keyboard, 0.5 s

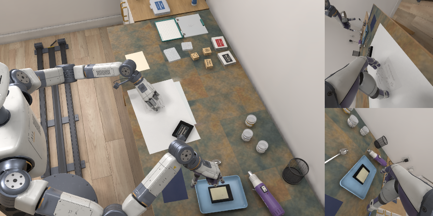R 170 1174 485, 5 94 -34, 99 0 14, 72, tips 15 -13 123, 15 106 124, 6 43 74, -10 40 66, -21 39 60. L -51 1301 976, 46 87 15, -40 5 92, 79, tips 15 0 124, 24 -94 125, 6 -94 125, -10 -40 66, -21 -39 60. Base. Camera 1321, 0 81 58, 100 1 0

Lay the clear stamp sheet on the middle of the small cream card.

R> x1 L> f2
